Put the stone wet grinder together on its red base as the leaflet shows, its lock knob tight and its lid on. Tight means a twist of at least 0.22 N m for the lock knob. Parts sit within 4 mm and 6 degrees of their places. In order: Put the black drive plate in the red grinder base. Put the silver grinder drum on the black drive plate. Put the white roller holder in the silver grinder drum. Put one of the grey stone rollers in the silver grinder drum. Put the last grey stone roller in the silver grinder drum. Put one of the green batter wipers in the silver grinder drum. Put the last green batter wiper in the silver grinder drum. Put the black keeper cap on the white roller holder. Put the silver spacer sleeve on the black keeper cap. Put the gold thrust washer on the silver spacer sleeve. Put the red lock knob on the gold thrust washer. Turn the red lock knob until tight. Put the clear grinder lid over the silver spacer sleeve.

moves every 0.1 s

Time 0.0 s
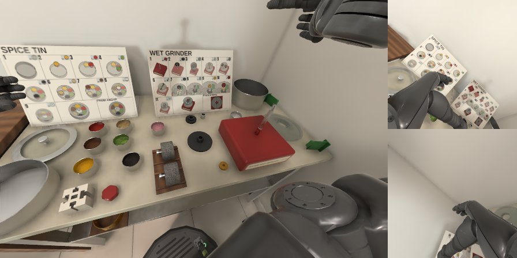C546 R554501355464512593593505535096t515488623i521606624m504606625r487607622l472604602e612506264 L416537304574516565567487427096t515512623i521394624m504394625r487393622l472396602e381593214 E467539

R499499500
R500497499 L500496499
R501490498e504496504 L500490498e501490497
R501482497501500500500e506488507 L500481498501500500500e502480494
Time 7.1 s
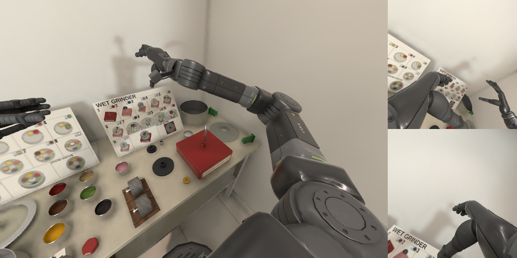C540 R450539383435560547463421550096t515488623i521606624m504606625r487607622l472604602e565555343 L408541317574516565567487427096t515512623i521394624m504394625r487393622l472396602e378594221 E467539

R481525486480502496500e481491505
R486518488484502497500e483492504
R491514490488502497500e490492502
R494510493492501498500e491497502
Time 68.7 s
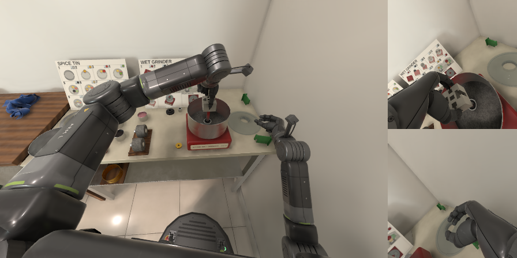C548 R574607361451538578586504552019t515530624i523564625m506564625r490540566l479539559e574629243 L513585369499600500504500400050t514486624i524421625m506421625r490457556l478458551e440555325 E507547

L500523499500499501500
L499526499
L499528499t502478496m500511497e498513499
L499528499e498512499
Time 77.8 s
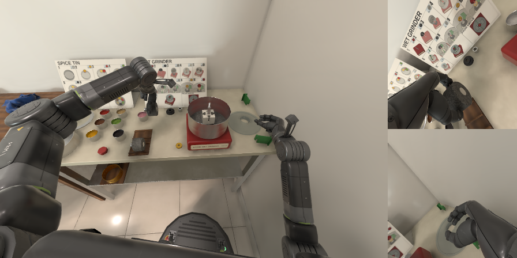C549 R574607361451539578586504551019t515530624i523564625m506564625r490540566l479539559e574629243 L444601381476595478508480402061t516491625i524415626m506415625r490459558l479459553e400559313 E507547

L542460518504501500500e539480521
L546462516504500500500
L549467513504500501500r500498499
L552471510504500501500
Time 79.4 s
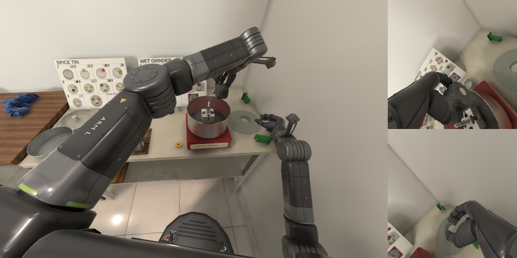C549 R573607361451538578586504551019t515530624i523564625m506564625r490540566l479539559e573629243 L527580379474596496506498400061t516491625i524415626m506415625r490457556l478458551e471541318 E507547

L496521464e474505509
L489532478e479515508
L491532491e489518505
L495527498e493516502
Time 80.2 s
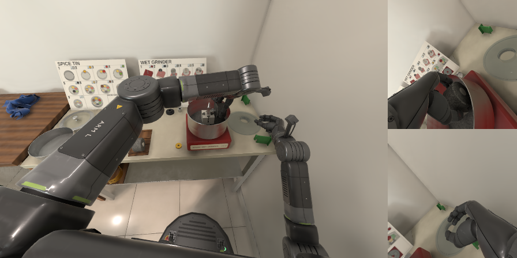C548 R574607361451538578586504552019t515530624i523564625m506564625r490540566l479539559e574629243 L525597370474596498505500400061t515491625i524415626m506415625r490457556l478458551e463549322 E507547

hold
hold
hold
hold
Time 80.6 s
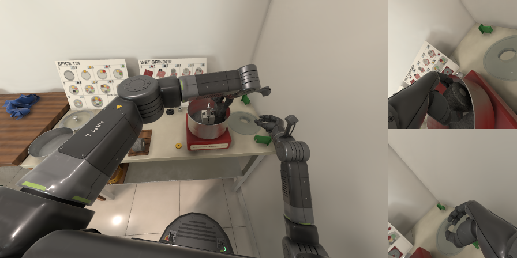C548 R574608361451538578586504552019t515530624i523564625m506564625r490540566l479539559e574629243 L525597370474596498505500400061t513491624i525416625m507415625r490457556l478458551e463549321 E507547

hold
hold
L497497499t505458489i498522497
hold
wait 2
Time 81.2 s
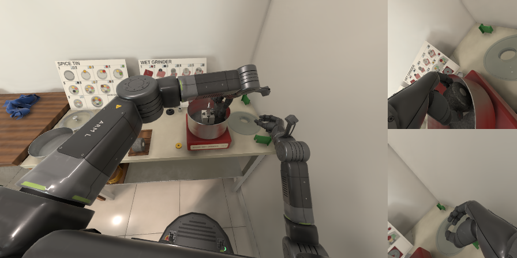C548 R574607361451538578586504552019t515530624i523564625m506564625r490540566l479539559e574629243 L525597370474596498505500400061t515491624i525415625m507415625r490457556l478458551e463549322 E507547

L498501498500499499500
L498503498500498498500
L498505498
L498505499
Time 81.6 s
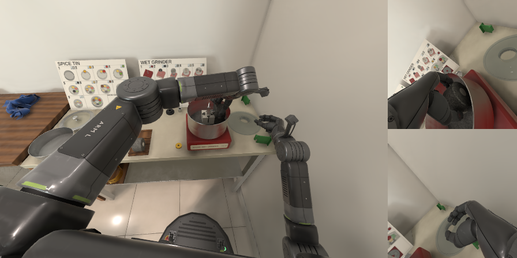C548 R574607361451538578586504552019t515530624i523564625m506564625r490540566l479539559e574629243 L525599370475597498507499400061t515491624i525415625m507415625r490457556l478458551e462550322 E507547

hold
hold
hold
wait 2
L499505499
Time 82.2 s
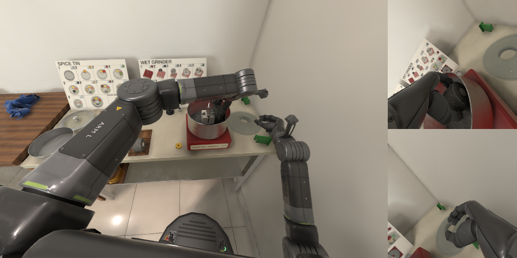C548 R574607361451538578586504552019t515530624i523564625m506564625r490540566l479539559e574629243 L524600370475597498507499400061t515491624i525415625m507415625r490457556l478458551e462551322 E507547

L499513500t505458489i497522497m498522495
L499517500
L499514499
L499510498
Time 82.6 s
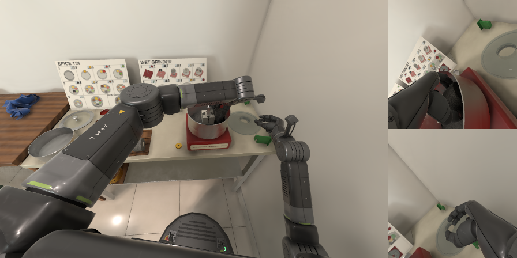C548 R574608361451538578586504552019t515530624i523564625m506564625r490540566l479539559e574629243 L524606370475597498507499400061t517491624i523415625m505416625r490457556l478458551e462555322 E507547

L499506499
L499502499
Lt501458490i499523497
hold
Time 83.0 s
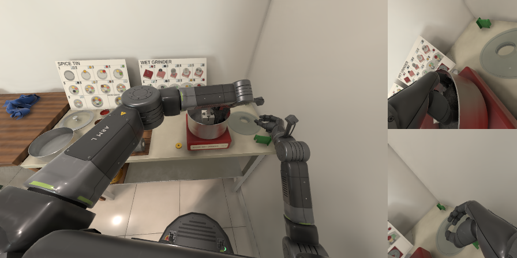C548 R574607361451538578586504552019t515530624i523564625m506564625r490540566l479539559e574629243 L525608370475597498507500400061t517491624i523415625m505416625r490457556l478458551e462556322 E507547

hold
hold
L499497499
hold
hold
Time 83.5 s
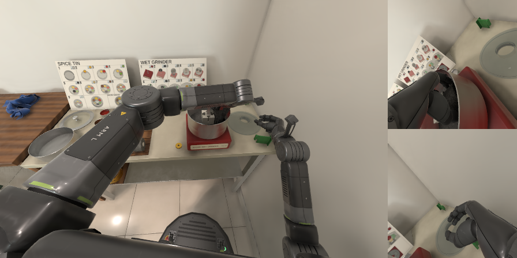C548 R574608361451538578586504552019t515530624i523564625m506564625r490540566l479539559e574629243 L525608370475597498507499400061t516491624i524415625m505416625r490457556l478458551e462556322 E507547

L499498499t501457490
L499499499t500473496i499514499m500513498
L499500499t500495500i500502500m500502500
Lt501501500i500499500m500499500
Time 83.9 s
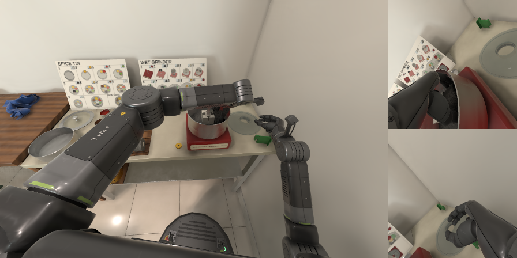C548 R574607361451538578586504552019t515530624i523564625m506564625r490540566l479539559e574629243 L525608370475597498507500400063t516493624i523414625m505415625r490457556l478458551e462556322 E507547

L499500499500501500500t501501500i500498500m500499500
Lt501501500i500498500m500498500
Lt500502500i500498500m500498500
Lt500508499i500493500m500493500r500502502l500501501
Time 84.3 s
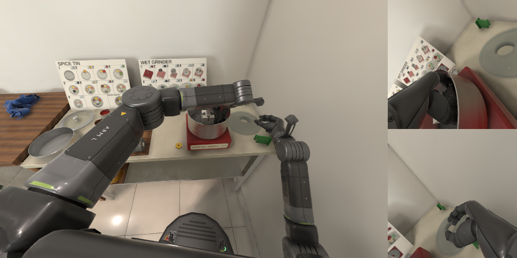C548 R574608361451538578586504552019t515530624i523564625m506564625r490540566l479539559e574629243 L525609370475597498506499400068t516495624i524412625m505412625r490457556l478458551e462556322 E507547

L498499499t499505500i500494500r500501504l500501503
Lt499502500i500497500m501497500r500502507
Lt499498500i500502500m501502500l501501505
Li500503500r500501503
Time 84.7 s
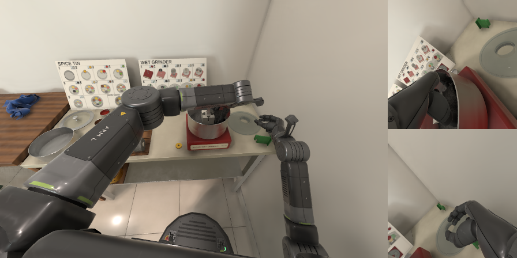C548 R574607361451538578586504552019t515530624i523564625m506564625r490540566l479539559e574629243 L525609370475597498506499400075t515498624i524408625m506409625r490459562l478460556e462556322 E507547

Lt500498500r500500502l500500503
Lr500500502l500500502
Lr500500502
Lr500500502
L499498499l500500501
L499495499
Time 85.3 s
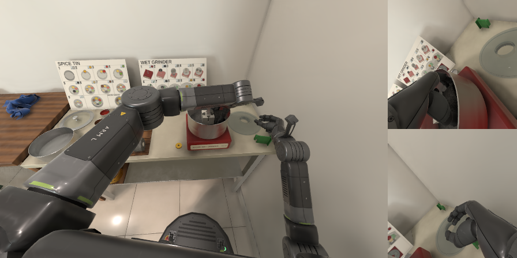C548 R574607361451538578586504552019t515530624i523564625m506564625r490540566l479539559e574629243 L524609370475597498506499400072t516497624i524409625m506410625r490459565l478460558e462556322 E507547

L499487499
L499477499r500501501l501501501
L499466499
L499458499
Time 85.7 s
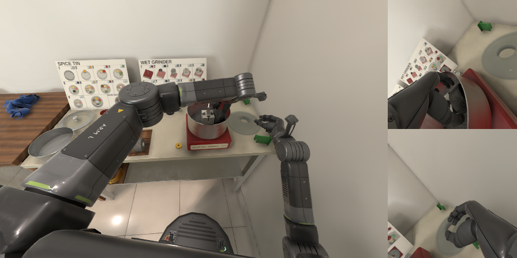C548 R574607361451538578586504552019t515530624i523564625m506564625r490540566l479539559e574629243 L525603370475597498506500400072t516497624i524409625m506410625r490460566l479461559e462552322 E507547

L499455499
L499456499e503474498
L499463499e503472497
L498474499e502475497
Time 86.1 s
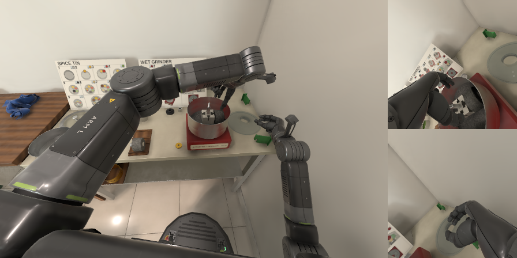C549 R574607361451538578586504552019t515530624i523564625m506564625r490540566l479539559e574629243 L525584370475597498506500400072t516497624i524410625m506410625r490460567l479461560e462542321 E507547

L499486499
hold
L499498499
hold
Lt499501500i500499500m500498500
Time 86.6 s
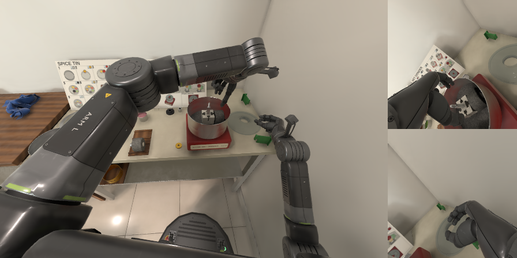C548 R574607361451538578586504552019t515530624i523564625m506564625r490540566l479539559e574629243 L525581370475597498506499400072t516497624i524410625m506410625r490460567l479461560e462539321 E507547

L491499497500505500500
L482499495499512499500
L470499493498519499500
L462499490498525499500
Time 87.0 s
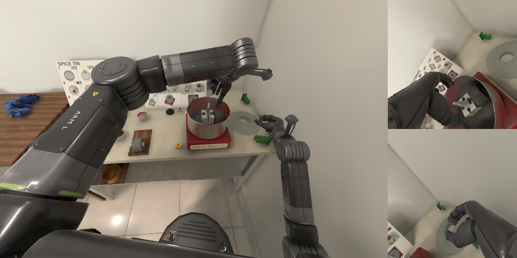C548 R574607361451538578586504552019t515530624i523564625m506564625r490540566l479539559e574629243 L520581369475597500496499400075t515498624i524409625m506408625r490460567l479461560e451539323 E507547

L458499488498529500500
L457499487497530500500e434504497
L458499487497530500500e434504491
L457499487497530500500
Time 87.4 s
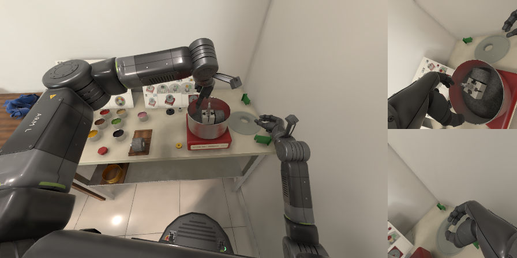C548 R574607361451538578586504552019t515530624i523564625m506564625r490540566l479539559e574629243 L503581364477597507453496412075t515498624i524409625m506408625r490460567l479461560e425541323 E507547

L457499487497530501500
L456500488497530502500
L457499488497531502500
L457499488497531501500
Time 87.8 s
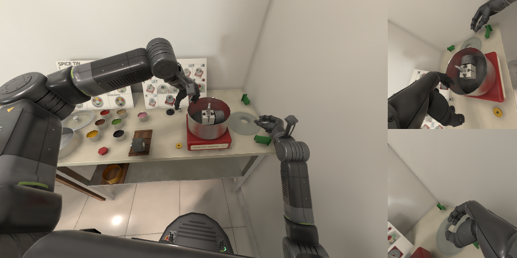C548 R574608361451538578586504552019t515530624i523564625m506564625r490540566l479539559e575629243 L486582360479597513422492438075t515498624i524409625m506408625r490460567l479461560e403545315 E507547

L457499488498531502500
L457499488498530502500
L458499488498530502500
L457500488498530503500
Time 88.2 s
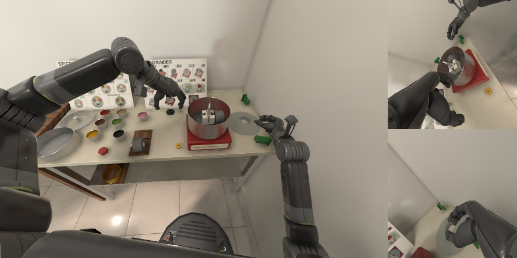C548 R574608362451538578586504552019t515530624i523564625m506564625r490540566l479539559e575629243 L469582356484597519404489476075t515498624i524409625m506408625r490460567l479461560e389549306 E507547

L457500489499531503500
L458500489499531503500e482501482
L460502489499530503500
L461504489499530503500
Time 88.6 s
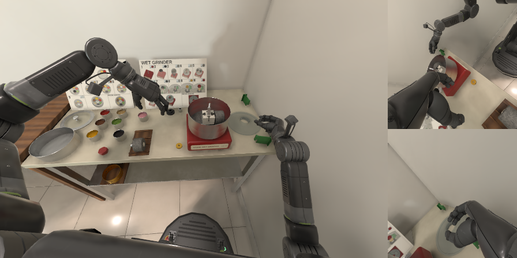C548 R574608362451538578586504552019t515530624i523564625m506564625r490540566l479539559e575629243 L453582352490597524403485517075t515498624i524409625m506408625r490460567l479461560e380551298 E507547

L464509490499531504500
L467513491500531504500
L471518492500531504500
L473522493500530503500
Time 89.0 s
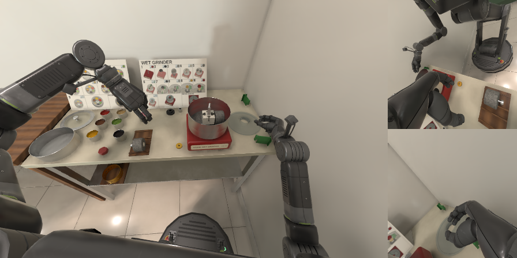C548 R574608362451538578586504552019t515530624i523564625m506564625r490540566l479539559e575629243 L439587348496596527419481555075t515498624i524409625m506408625r490460567l479461560e377553294 E507547

L476525494501530503500
L479529494501530503500
L482534495502531503500
L485537496502531503500e501508501
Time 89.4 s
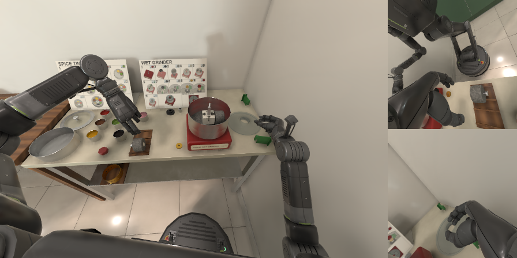C548 R574608362451538578586504552019t515530624i523564625m506564625r490540566l479539559e575629243 L431599346505596529448478583075t515498624i524409625m506408625r490460567l479461560e377557293 E507547

L487538496502530503500e502507502
L489536497502528502500
L491530497501523501500
L494521498501516501500
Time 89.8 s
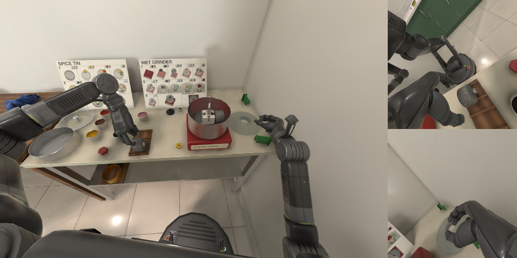C548 R574607361451538578586504552019t515530624i523564625m506564625r490540566l479539559e575629243 L426613345514595528483475595075t515498624i524409625m506408625r490460567l479461560e377560294 E507547

L497511498501509501500
hold
hold
hold
hold
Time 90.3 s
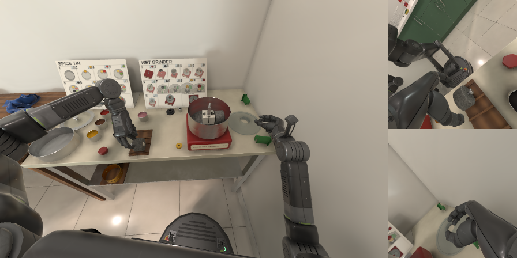C548 R574607361451538578586504552019t515530624i523564625m506564625r490540566l479539559e575629243 L425616345515595527491474596075t515498624i524409625m506408625r490460567l479461560e378561294 E507547

L501499500
hold
L501507500
L501516500
L501527500
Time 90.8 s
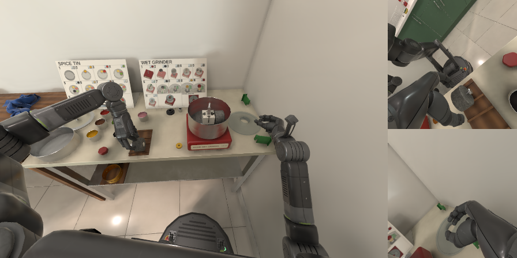C548 R574607361451538578586504552019t515530624i523564625m506564625r490540566l479539559e575629243 L426620345515595527491474596075t515498624i524409625m506408625r490460567l479461560e378562294 E507547

L501532500
L501529500
L501522499
L501512499
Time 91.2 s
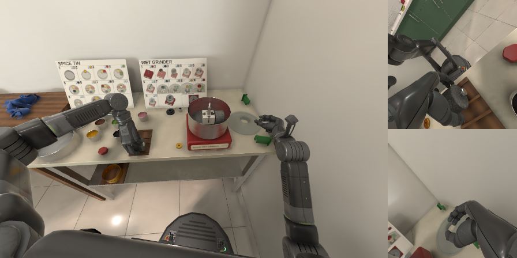C548 R574607361451539578586504552019t515530624i523564625m506564625r490540566l479539559e575629243 L426632345515595527491474596075t515498624i524409625m506408625r490460567l479461560e379567294 E507547

hold
hold
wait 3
L502499500
hold
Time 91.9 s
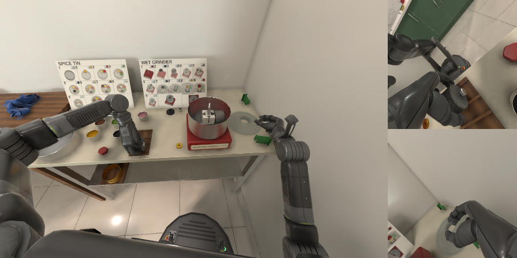C548 R574607361451538578586504552019t515530624i523564625m506564625r490540566l479539559e575629243 L426632345515595527491474596075t515498624i524409625m506408625r490460567l479461560e379567294 E507547

L502499500
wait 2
Lt500497500i500501500m500502500
Lt500494500i500505500m500505500
hold
Lt500494500i500505500m500505500
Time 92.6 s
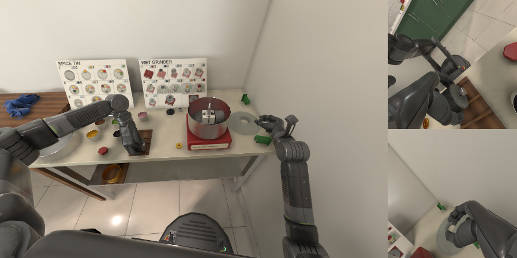C548 R574607361451538578586504552019t515530624i523564625m506564625r490540566l479539559e575629243 L426632345515595527491474596066t515494624i524412625m506412625r490460567l479461560e379567294 E507547

Lt500495500i501500500m500505500
Lt500496500i500502500m500502500
Lt501480499i499510500m500509499r500499498l500499498
Lt502465494i498518499m499516497r500500497l501500497
Lt503458490i498522498m499521495r500500497
L501490499r500500497l501500497
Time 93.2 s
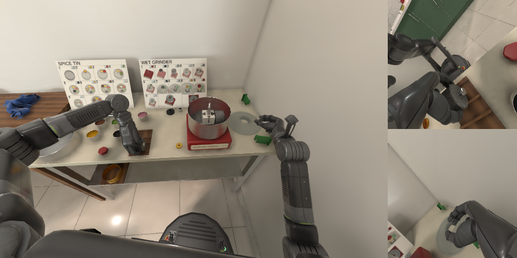C548 R574607361451538578586504552019t515530624i523564625m506564625r490540566l479539559e575629243 L426632345515595527491474596061t515490624i523414626m506414625r490460564l479461557e379567294 E507547

L501479499500499500500t504458489i499523497m500522495r500500497
L504466501500492500500r500500497l500500497e496485499
L507458501499483499500r500500497l500500498
L510456501498475499500
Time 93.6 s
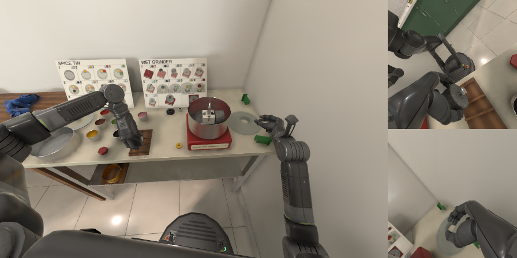C548 R574607361451539578586504552019t515530624i523564625m506564625r490540566l479539559e575629243 L427622345512595528481474595061t515490625i524414626m507414625r490460560l479461554e378563294 E507547

L511458501497471499500t503458489r500499497l500499498
L511460502497470499500
L511461502498469498500
L511461502498469498500r499499498l500499499
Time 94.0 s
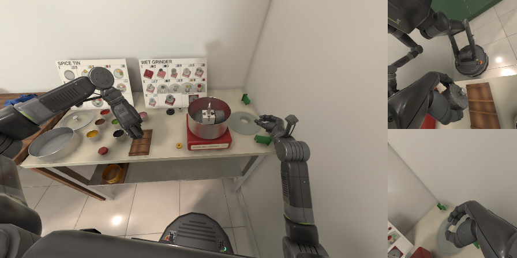C548 R574607361451538578586504552019t515530624i523564625m506564625r490540566l479539559e575629243 L431604347501596527440479577061t515490625i524414626m507414625r490459558l479460552e377559293 E507547

L511462502498470498500
L513463503498470498500
L515466504499470498500
L517469504499469498500r500498499l500499499e498489498
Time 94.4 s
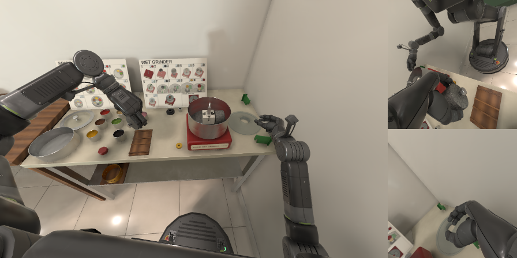C548 R574607361451539578586504552019t515530624i523564625m506564625r490540566l479539559e575629243 L436591348493597524413482546061t515490625i524414626m507414625r490459556l478459551e376555292 E507547

L520472505499469498500e498489498
L522477506499469497500e501491502
L525481507500470497500e503493504
L527484507500470497500
